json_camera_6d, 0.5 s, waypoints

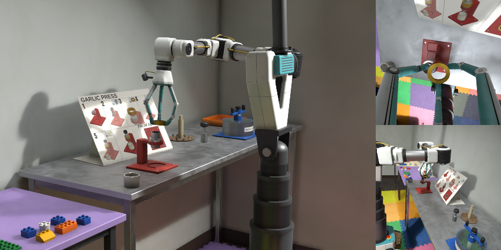R -111 -12 2156, -8 99 8, 81 2 59, 51, tips 0 -32 199, 28 16 199, -28 16 199. Base. Camera 551, 1 -98 -18
{"arm": {"position": [-0.111, -0.012, 2.156], "rotation": [-0.581, -0.117, 0.805, 0.810, 0.017, 0.587], "gripper": 0.051, "thumb": [0.000, -0.032, 0.199], "index": [0.028, 0.016, 0.199], "middle": [-0.028, 0.016, 0.199]}, "base": [0.000, 0.000, 0.000]}

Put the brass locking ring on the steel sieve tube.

{"arm": {"position": [-0.123, 0.004, 2.125], "rotation": [-0.663, -0.097, 0.742, 0.744, 0.020, 0.668], "gripper": 0.036, "thumb": [0.000, -0.020, 0.196], "index": [0.013, 0.007, 0.194], "middle": [-0.011, 0.006, 0.194]}, "base": [0.000, 0.000, 0.000]}
